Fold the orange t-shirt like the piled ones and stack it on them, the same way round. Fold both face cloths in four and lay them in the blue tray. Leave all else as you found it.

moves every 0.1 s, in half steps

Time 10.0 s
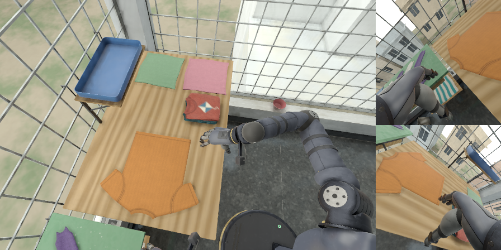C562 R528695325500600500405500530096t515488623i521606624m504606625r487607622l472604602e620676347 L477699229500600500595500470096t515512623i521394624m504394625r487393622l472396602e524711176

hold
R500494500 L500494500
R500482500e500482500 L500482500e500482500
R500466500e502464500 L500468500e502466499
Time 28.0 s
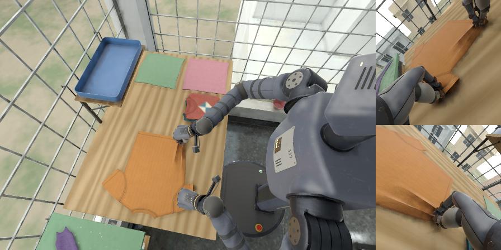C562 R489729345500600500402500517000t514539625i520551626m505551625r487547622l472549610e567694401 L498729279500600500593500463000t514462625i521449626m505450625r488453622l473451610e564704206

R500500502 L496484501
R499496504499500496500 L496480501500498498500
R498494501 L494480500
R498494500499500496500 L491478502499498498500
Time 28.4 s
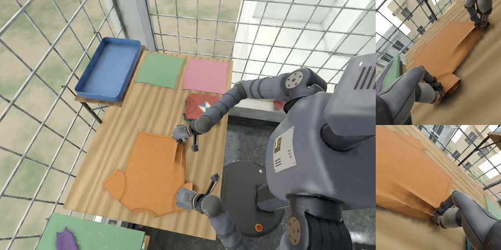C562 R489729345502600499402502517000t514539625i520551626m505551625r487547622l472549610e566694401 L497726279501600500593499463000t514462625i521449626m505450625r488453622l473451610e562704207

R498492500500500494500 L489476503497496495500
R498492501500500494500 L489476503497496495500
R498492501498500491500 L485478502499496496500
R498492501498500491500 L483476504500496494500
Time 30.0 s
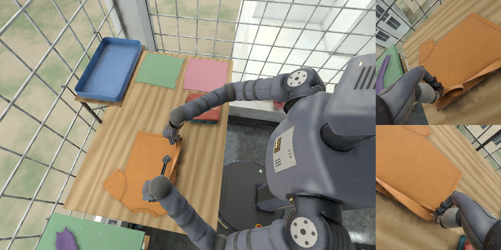C562 R484724346541591493411542516000t514539625i520551626m505551625r488547622l472549610e549688393 L468713284534594494592466482000t514462625i521450626m505450625r488453622l473451610e525696233

R487500503496500483500 L456518509499490487500
R489502503498500485500 L461518507499492489500
R491502502499500487500 L468518504498492491500
R493502502499500487500 L472518503498492493500
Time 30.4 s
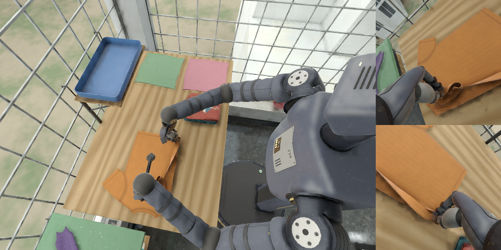C562 R482724347552585491416553515000t514539625i520551626m505551625r487547622l472549610e544685390 L460717285543590495590457489000t514462625i521450626m505450625r488453622l473451610e520692239

R494502500497500489500 L476516504500494494500
R494504500498500491500 L478516505499494496500
R494504500498500491500 L481518501499494496500
R494504500500500492500 L485516502499496496500
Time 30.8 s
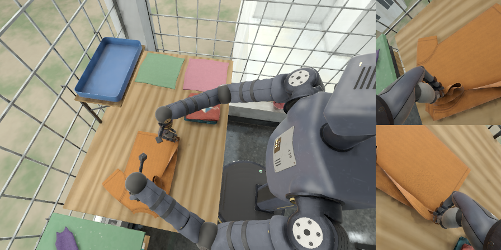C562 R481725347559580489421560514000t514539625i520551626m505551625r487547622l472549610e541684387 L455720286547588496588453493000t514461625i521450626m505450625r488453622l473451610e517690242

R494504500500500494500 L487516503499496496500e489488501
R496504501499500496500 L489514501500496498500e489488495
R498504501499500496500 L490514499500496498500e491490494
R498502501 L494512500e494492499
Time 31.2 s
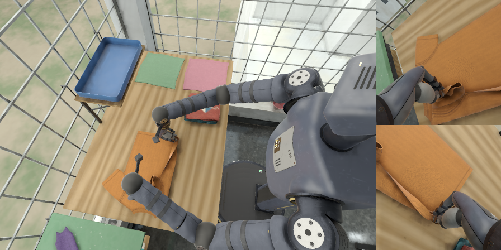C562 R480726347562578489424563514000t514539625i520551626m505551625r487547622l472549610e540682386 L453724287550587498587450496000t514461625i521450626m505450625r488453622l473451610e514687242

R498502501499500498500 L494510500500498500500e496496501
hold
L500502500
L500500500
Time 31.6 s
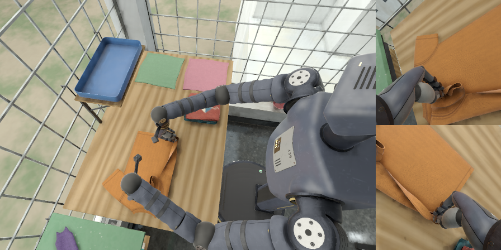C562 R479726347563577488424564513000t514539625i520551626m505551625r487547622l472549610e539682385 L452725287550587498587450497000t514461625i521450626m505450625r488453622l473451610e514687242

hold
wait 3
R498500500
Rt504530486i499485494m500495497r500503500l500503500 L498498501t505469485i498516493m500505496r500497500l499497500
R498500500t502511495i500500499m499505499r499510500l497510501 L496498501t503488494i499501498m499495499r499490501l499492500
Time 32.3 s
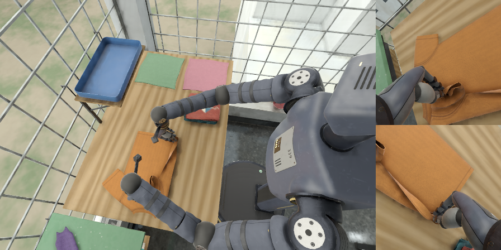C562 R479726347563577489424564513000t514539625i519552626m505551625r488548622l472550610e539682385 L452725287550587498587450497000t514461625i521449626m505449625r488452622l472450610e514687242

R496500501t501492499i501512500m499511500r499521502l499518500 L496498501t501508499i500487500m499486501r499479502l499485500
R496498501t501486500i502514500m500512500r500514500l500519500 L496500501t501513500i499485501m500488500r500485500l500484500
R498498501t501482501i501516500m500514501r501507499l502512499 Lt502517501i500483500m500487501r501492498
R498498501t500490500i501508499m500508500r501504498 L498500501t500510500i500491499m500493500r501495498l501492500
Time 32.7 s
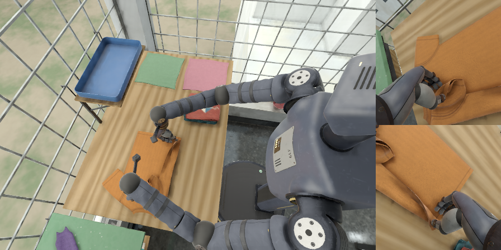C562 R478726348563577489424564513026t515526625i521568626m504566625r487564622l472569610e538682385 L451725287550587498587450497025t515473625i521433626m504434625r487436622l472433610e513686243

R496498501t500497500i500502499m500504500 L498498501t500503500i500498499m500496500
Rt500501500 L496498501t500499500r500497500
R498500500
Ri500499500 Lt500499500
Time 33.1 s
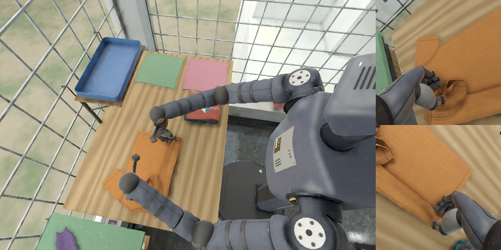C562 R477725347563577488424564513027t515526625i521568625m504568625r488568621l472570609e538681384 L450725287550587498587450497026t515474624i521433625m504432625r488432621l473430610e513685243

hold
hold
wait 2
R502500500503500511500t500493500i500507500m500506500r500507500l500507500 L505500497500500508500t500507500i500493500m500493500r500493500l500493500
R502498499504500524500 L510500494502502517500
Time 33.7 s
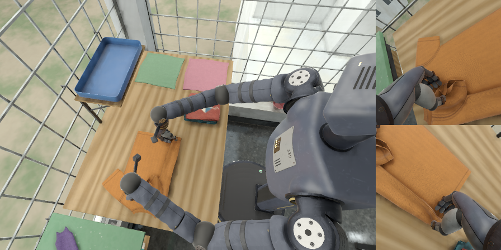C562 R477726348558580490421559514032t515523625i521570625m504571625r488571621l472573609e539682385 L450725287546589498589454496032t515477624i521429625m504429625r488429621l472426610e514686242

R505498495505500528500 L514500495501504521500
R505498495505500528500 L512498495500504523500
R505500497505500528500e530514528 L509500496502504523500
R504500499505500528500 L507502498502504523500
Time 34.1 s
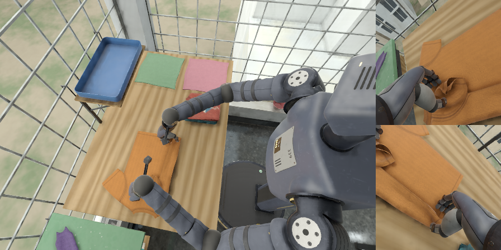C562 R477726347540592493410540516040t515519625i521574625m504574625r488575621l472576609e545686391 L452725286530595498595470493040t515480624i521426625m504425625r488425621l472423610e520692236

R505500497505500530500 L507502498502504523500
R505502497505500530500 L507502498502504523500
R504502499507500531500 L505504497502506525500
R504502499507500531500 L503504497503506528500
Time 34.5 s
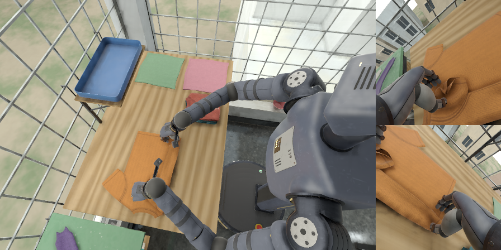C562 R478726347517598497403518517040t515519625i521574625m504574625r488575621l472576609e553689396 L452726285511599499599489489040t515481624i521426625m504425625r488425621l472423610e526696230

R504504499506500533500 L502504499505508528500
R504504499506500534500 L502504500505508530500
R502502499505500530500 L500504502503508528500
R500502500504500524500 L498502501502506523500
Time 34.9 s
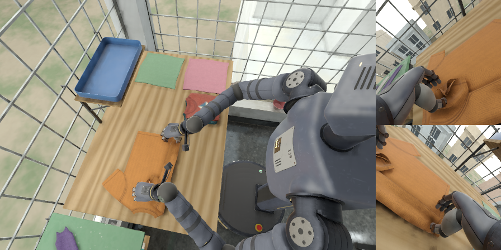C562 R477727347494600501402494518040t515519625i521574625m504574625r488575621l472576609e560693399 L451726286490600501598510483040t515481624i521426625m504425625r488425621l472423610e534700224

R498502500504500517500 L494502500502502515500
R496504501501500511500 L489502501504500509500
R491502502500500506500 L483500502502500507500
R489500503500500506500 L479500503500500506500
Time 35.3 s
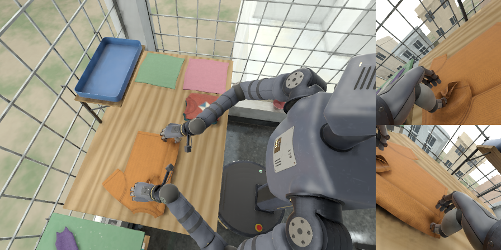C562 R476727347486599503403486518040t515519625i521574625m504574625r488575621l472576609e563694399 L448727286483598503597517483040t515481624i521426625m504425625r488425621l473423610e536701223

R485500502501500504500 L474500504500500506500
R484500504501500504500 L472500503
R483498504 L472498505501500502500
R483500504501500502500 L472500503501500502500
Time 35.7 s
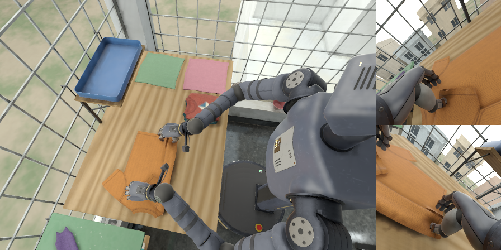C562 R472727348484599503403483517040t515519625i521574625m504574625r488575621l472576609e562694399 L442727287480598504596520483040t515481624i521426625m504425625r488425621l472423610e533700225

R483500502 L470500503
R485500500e490492499 L472498503
R485498502 L472498505
R484498504 L469498507
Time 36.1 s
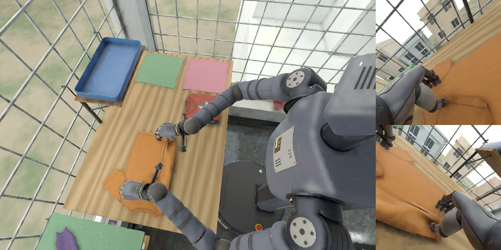C562 R469727348483599504403483517040t515519625i521574625m504574625r488575621l472576609e560692398 L436727288480598504596520483040t515481624i521426625m504425625r488425621l472423610e529698228

R484498504 L470500505
R485498502 L470498505
R483500502 L474498504
R483498504 L476496504
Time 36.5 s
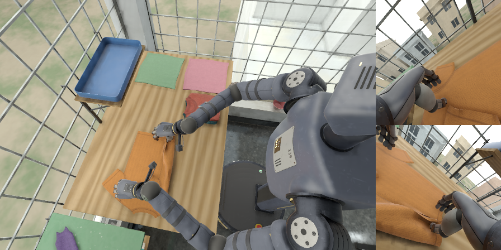C562 R465727349483598504403483517040t515519625i521574625m504574625r488575621l472576609e558692397 L430726289480598504596520483040t515481624i521426625m504425625r488425621l472423610e525696232

R482494506 L479494503
R480492505 L479490503
R479488503 L481488503
R480484505 L481482503
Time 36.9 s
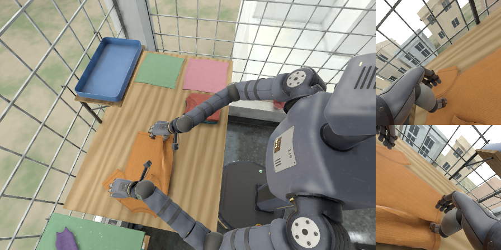C562 R460725350483599503403483517040t515519625i521574625m504574625r488575621l472576609e555691396 L425724290480598504596520483040t515481624i521426625m504425625r488425621l473423610e522693234

R478478505 L483480504498500500500e478482505
R478474507 L483476504499500498500
R478470507498500500500 L483472502
R476466506499500498500 L483468504500500498500
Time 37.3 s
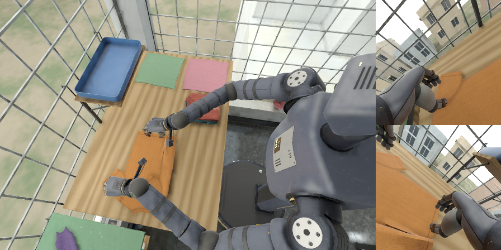C562 R455719351483599503403483517040t515519625i521574625m504574625r488575621l472576609e551688396 L421719290481598503597519483040t515481624i521426625m504425625r488425621l472423610e518690235

R476464506 L484464504
R476460506 L485460502499500498500
R476458506 L487458503
R473456508500500498500e473470501 L487456503501500496500
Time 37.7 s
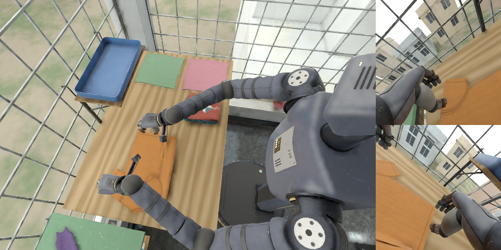C562 R450710353484599503403484517040t515519625i521574625m504574625r488575621l472576609e546684395 L418710291483598503597517483040t515481624i521426625m504425625r488425621l473423610e513685237

R473452508 L489454501499500496500
R471448509 L489450501
R471448509498500500500 L493450502499500498500
R473450508499500498500 L495450503499500496500
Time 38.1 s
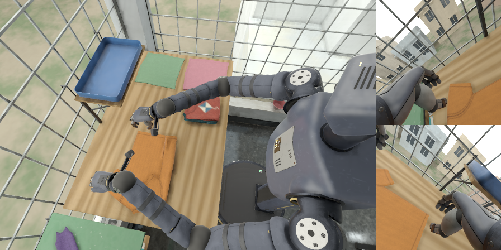C562 R444699354486599502403486517040t515519625i521574625m504574625r488575621l472576609e540677394 L416699291485599502597515483040t515481624i521426625m504425625r488425621l472423610e509680239

R484468504 L498468501
L498490500
R500498500
hold
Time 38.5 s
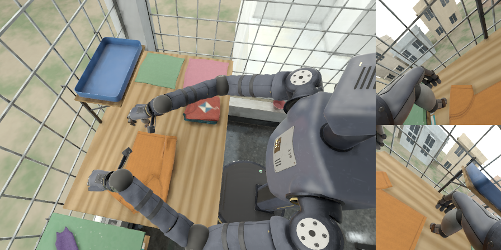C562 R442696355486599502402486517040t515519625i521574625m504574625r488575621l472576609e538675393 L416697291486599502597514483040t515481624i521426625m504425625r488425621l473423610e507678240

hold
hold
R500504500 L500504500
R500516500e500516502 L500516500e499516498
R500532500e500532502 L500532500e499532498
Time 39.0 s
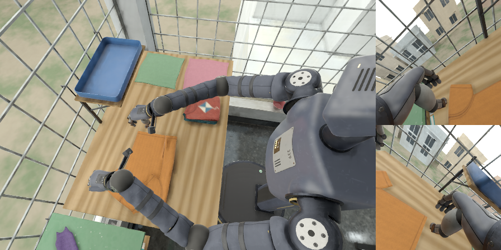C562 R443699355486599502403486517040t515519625i521574625m504574625r488575621l472576609e538676393 L416699291486599502597514483040t515481624i521426625m504425625r488425621l472423610e507679240

R500546500e502544500 L500546500e500544498
R500554500e504546499 L500552500e504546499
R500548500e502544499 L502548500e502544500
R500542500e500542500 L500542500e500542500
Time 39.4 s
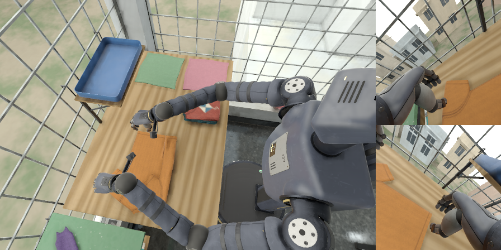C562 R442710355486599502403486517040t515519625i521574625m504574625r488575621l472576609e538686393 L416710291486599502598514483040t515481624i521426625m504425625r488425621l473423610e508689240

R500540500e500542500 L500540500e500542500
R500540500e500542500 L500540500e500542500
R500532500e498538501 L500532500e498538500
R500518498e498526501 L500518500e496528499
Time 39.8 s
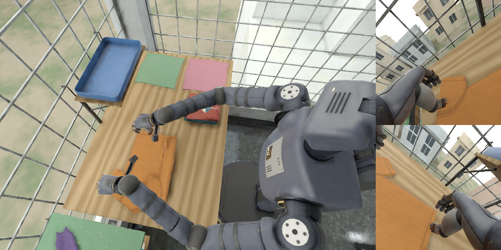C562 R442718355486599502403486517040t515519625i521574625m504574625r488575621l472576609e538694393 L416718291486599502597514483040t515481624i521426625m504425625r488425621l472423610e508698240

hold
R502498500
hold
hold
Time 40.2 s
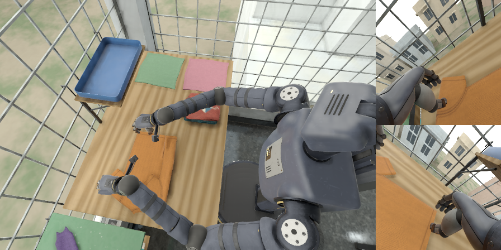C562 R443718355486599502403486517040t515519625i521574625m504574625r488575621l472576609e538696394 L416718291486599502597514483040t515481624i521426625m504425625r488425621l473423610e507699240

R498502500t500502500l500499500 L500502502t500499500i500501500m500501500l500499500
R494504500500500498500t500506500i500496500m500496500r500496500l500495500 L493504504500496498500t500495500i500505500m500505500r500505500l500503500
R489506501499500496500 L484504506501492496500
R484510504499500496500i500496500m500496500r500496500l500496500 L477508509500490494500t500497500i500501500m500501500l500505500
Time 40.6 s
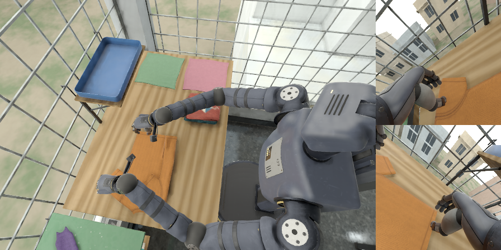C562 R441719355488599502402488517031t515524625i521571625m504571625r488571621l472572609e537695393 L413719292488599502598512486032t515476624i521430625m504430625r488429621l472426610e506698242

R480512505500500494500t500503499i500499500m500500501r500497500 L474510512500488494500t501489498i500505499m500502499
R480514505498500493500t501509498i500496499m500499500 L472514511500486494500t500497500i500503500m500501500
R481514503498500493500t500502499i500499500 L472516511500486494500t500492498i500506499m500503499
R483518504500500494500t500506499i500496499m500498499 L475516508500488494500t499505501i500498501m500501501
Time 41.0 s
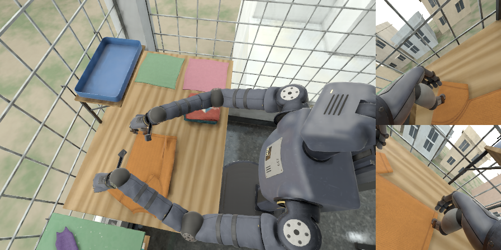C562 R437722356494600501402494518024t516530623i521568625m504570625r488569621l472571609e534693389 L408722295494600501600506496022t515470623i521434625m504431625r488430621l472428610e503692250

R485520502500500494500t499495501i500500501m500499500 L480518507498490493500
R489524501498500491500t500501500 L484522504500490492500
R491524502498500493500t500495501 L489524503500492494500i500499500
R494522500499500496500 L491522502499494496500
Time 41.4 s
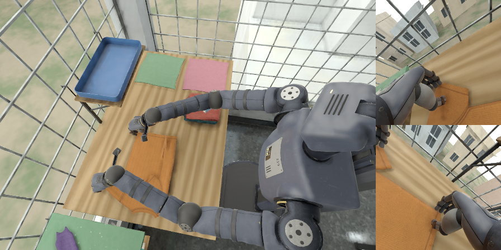C562 R434727356499600500402499517026t515528624i521568626m504569625r488569621l472571609e532692386 L405727296500600500600500503029t515475624i521431626m504431626r488430621l472428610e501685258

R498520500 L496518501
R500514500 L498514500
R500510500 L500512500
R500506500
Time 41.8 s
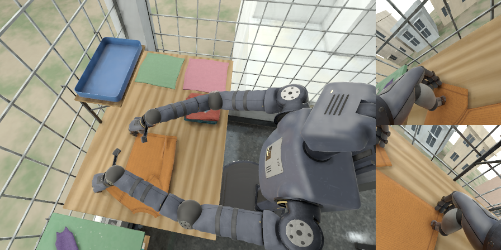C562 R434729356499600500402499518028t515526624i521568626m504569625r488569621l472571609e532693385 L404729296500600500600500503029t515475624i521431626m504431626r488430621l472428610e501684260

R500508500 L500508500
hold
L500506500500500498500m500499500
hold
Rt500499501
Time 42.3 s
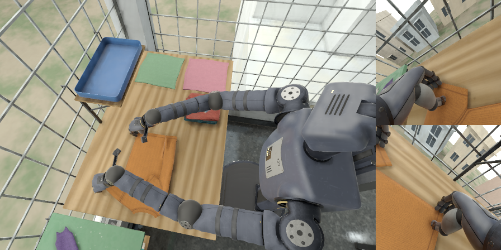C562 R434729356499600500402499518027t515526624i521568626m504569625r488569621l472571609e532693385 L404729296500600500600500503029t515475624i521431626m504431625r488430621l472428610e501684260

Rt500503501i500495500m500496501r500497500l500496500 Lt501495500i500505500m500504500r500504500l500504500
Rt500504500i500494499m500496500r500496500l500495500 L502508499m500505500l500505500
Rt500505500i500494500m500495500r500496500l500495500 L506508500t500495500i500506500m500505500r500504500
Rt500506500i500494500m500494500r500496500l500495500 L508508500t500495500i500506500m500505500r500504500l500506499
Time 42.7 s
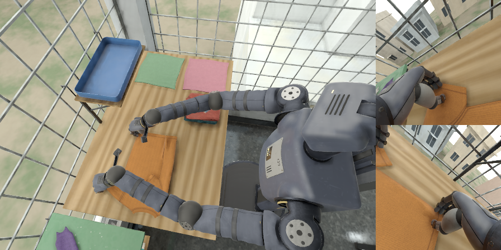C562 R434729356499600500402500518020t515528625i521562625m504564625r488565621l472566609e532693385 L405729296499600501600501503020t515471624i521436626m504436625r488434621l472433610e501685259

Rr500496500l500494500 L508508500t500496500i500506500m500505500r500504500l500506499
Rt500506500i500494500m500495500r500496500l500494500 L508508500t500496500i500506500m500505500r500504500l500506500
R500510502t500507500i500494500m500494500r500496500l500494500 L508508500t500496500i500507500m500505500r500504500l500505500
Rt500507500i500494500m500494500r500496500l500494500 L508508500t500496500i500506500m500505500r500504500l500505500
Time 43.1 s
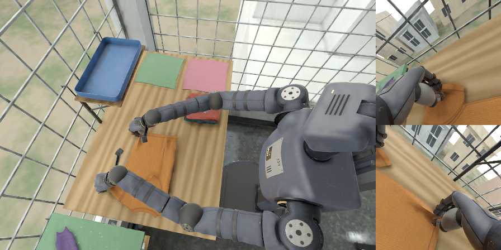C562 R434729356499600500402499517008t514533625i521555626m504557626r488560621l472559609e532693385 L407729296499600500600501503008t515465624i521443626m504442626r488439621l472440609e502688258

R501510502t501507499i500494499m500494499r500496500l500494500 L507508498t500496500i500507500m500505500r500504500l500505500
Rt501508499i500494499m500494499r500496500l500494500 Lt500495500i500507499m500506500r500505500l500505500
R500510502t500508499i500494499m500494500r500496500l500494500 Lt500495500i500508498m500506500r500505500l501505500
Rt500502499r500496500l501494500 L500508500t500495500m500506500r500505500l501505500
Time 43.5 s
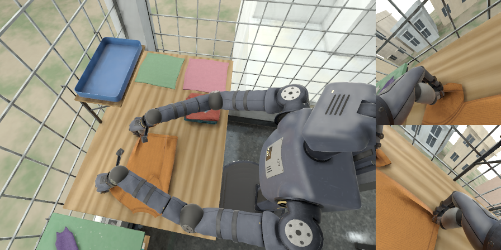C562 R435729356499600500402499517000t515537626i522551626m504551626r488555621l472552610e532693385 L408729296500600500600500503000t515462625i521448626m504448626r488445621l472446609e502689257

Rm500495500r500496500 Lt500493500m500506500r500505500l501505500
Rt501517495i499492497m500497498r500492500 Li500502499m500502499r500505500l500504500
Rt503530488i498486494m501495496 Lt501484494i499509496m500504497r500506500
Rt505540482i497481491m501493495 Lt503471487i498517493m500508495
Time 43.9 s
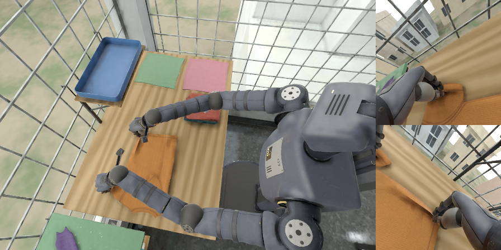C562 R435729356499600500402499517000t515539625i522551626m504550625r488548622l473548610e532693385 L408729296500600500600500503000t515460626i522448626m504450626r487451622l472451609e502689257

Rt505537481 Lt505463480i497522490m501511494
Lt505464481
Rt504536482m500490495
Li497522490
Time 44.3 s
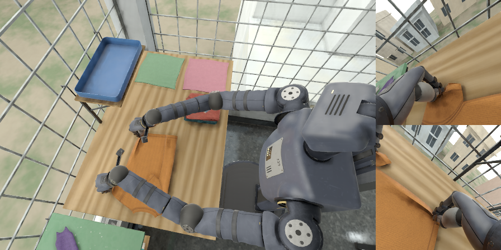C562 R435729356499600500402499517000t515541625i522551626m503550625r488547621l473548610e532693385 L408730296500600500600500503000t515452623i522453625m506451625r488453622l472451609e502689257

Ri496479490 Lt505473484
hold
hold
hold
Rt505535482
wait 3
R500506502 L500500500500500500500
L500494500
